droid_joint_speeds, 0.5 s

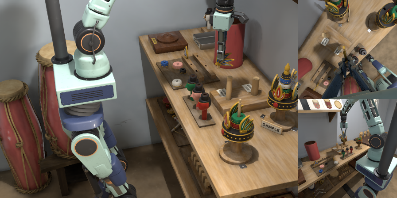R joints -2 26 -15 95 8 61 19, 525 -79 265, -1 2 -100, -58 -82 -1, 7. Torso joints 425. Base. Camera -64 -1462 1045, 17 82 -55, 97 -23 -4

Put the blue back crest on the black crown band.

[0.48, 0.16, 0.04, -0.31, -0.01, 0.14, -0.89, 1.00, 0.000, 0.000, 0.000, 0.000]
